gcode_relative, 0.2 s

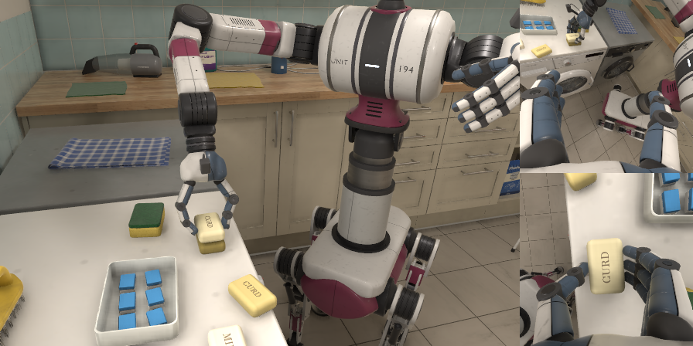R 662 -173 48, 31 30 -90, 70 -71 0, 48, tips 0 -34 145, 23 32 146, 0 32 146, -23 32 146. L 441 229 329, 3 -82 -57, -94 -21 26, 126, tips 0 76 145, 23 -74 147, 0 -74 147, -23 -74 147. Camera 1243 258 505, -79 -43 -43, -49 87 2

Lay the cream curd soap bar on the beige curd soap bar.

T1 G91 G1 X0.1 Y-0.1 Z17.8 A0.0 B0.0 C0.0 S33.7
